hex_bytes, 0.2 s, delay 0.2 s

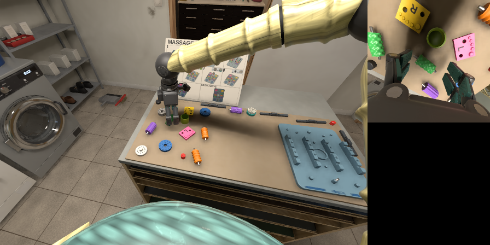R -55 476 496, -1 100 0, 13 0 -99, 83. Camera 537, 0 73 69, 100 0 0

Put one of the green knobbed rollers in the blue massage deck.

7E58037E68057FA4D5435
